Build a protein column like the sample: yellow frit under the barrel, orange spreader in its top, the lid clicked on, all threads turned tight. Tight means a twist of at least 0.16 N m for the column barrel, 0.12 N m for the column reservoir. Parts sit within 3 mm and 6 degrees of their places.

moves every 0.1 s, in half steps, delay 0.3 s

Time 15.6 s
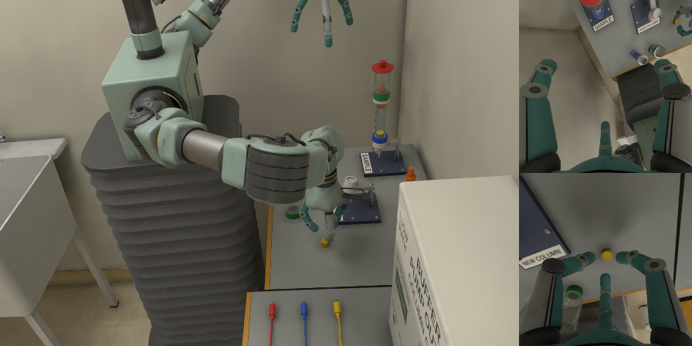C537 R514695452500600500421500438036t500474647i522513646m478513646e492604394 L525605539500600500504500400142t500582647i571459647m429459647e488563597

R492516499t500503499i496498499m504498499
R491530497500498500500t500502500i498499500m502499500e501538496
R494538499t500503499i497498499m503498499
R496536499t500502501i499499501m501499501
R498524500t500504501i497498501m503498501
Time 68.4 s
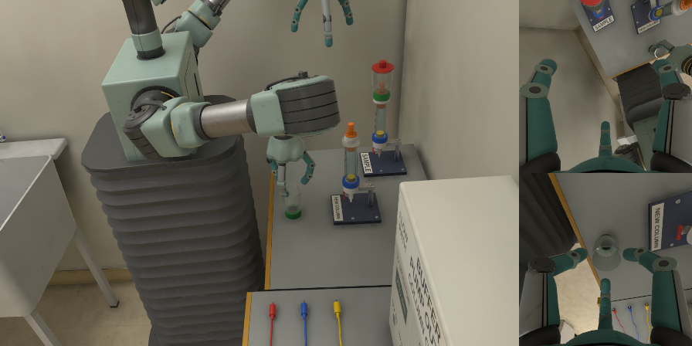C537 R495682482500600500568500427059t500462646i532519646m468518646e507593420 L525605539500600500504500400142t500582647i571459647m429459647e488563597

Rt500505500i496498500m504498500
Rt500505500i499500500m501499500
R496500501t500503499i496498499m503498499
Rt500505498i492495497m508495497e501496504
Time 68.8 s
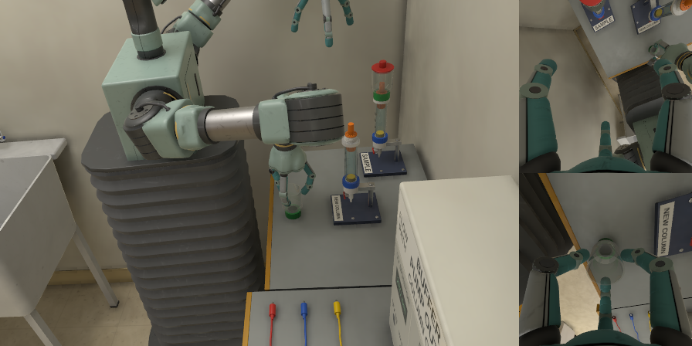C537 R495690482500600500568500427051t500466647i528516647m471517647e509599421 L525605539500600500504500400142t500582647i571459647m429459647e488563597

Rt500508497i487492495m512493496
R498496500m512493496
R498488500
R498474500i489493496
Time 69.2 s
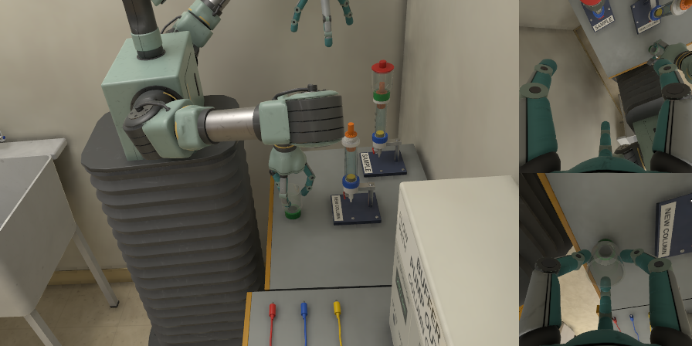C537 R495690482500600500568500427049t500468646i527516646m472516646e509598422 L525605539500600500504500400142t500582647i571459647m429459647e488563597

R500450500500494500500
R502426502500488500500
R509398503500480500500
R514376502500472500500
